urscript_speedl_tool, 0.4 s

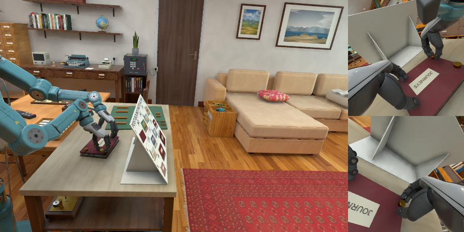R -317 545 927, 1 100 0, 94 -1 -34, 23, tips 16 27 124, 24 65 126, 7 65 125. L -339 547 1080, -5 94 -34, -95 6 30, 59, tips 18 -10 124, 21 -83 125, 5 -84 125. Base. Camera 1388, 2 36 93, 100 -6 0

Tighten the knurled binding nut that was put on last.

speedl(in_tool([-0.001, -0.001, 0.001, 0.02, 0.00, -0.12]), a=5) # right
rq_move(186) # right
set_thumb([0.000, 0.005, 0.000]) # right
set_index([0.000, 0.000, 0.000]) # right
set_middle([0.000, 0.000, 0.000]) # right
speedl(in_tool([0.000, 0.000, 0.000, 0.00, 0.00, 0.00]), a=5) # left
rq_move(99) # left
set_thumb([0.000, 0.000, 0.000]) # left
set_index([0.000, 0.000, 0.000]) # left
set_middle([0.000, 0.000, 0.000]) # left
set_base([0.000, 0.000, 0.000])
